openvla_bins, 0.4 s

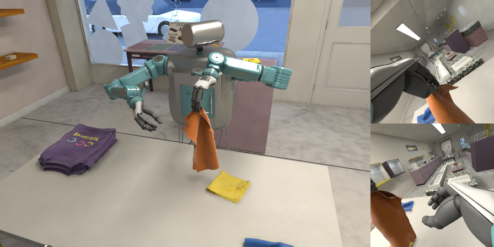R -121 2 1118, 83 55 -9, -38 44 -81, 30, tips 15 24 124, 21 69 126, 4 69 125. L 42 -56 1018, -19 98 10, 28 -4 96, 0, tips 15 -45 122, 22 -53 125, 5 -54 124. Base. Camera 1618, -4 -88 -48

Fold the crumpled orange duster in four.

128 128 128 128 128 128 80 128 128 128 128 128 128 128 128 128 128 128 128 128 128 128 0 128 128 128 128 128 128 128 128 128 128 128 128
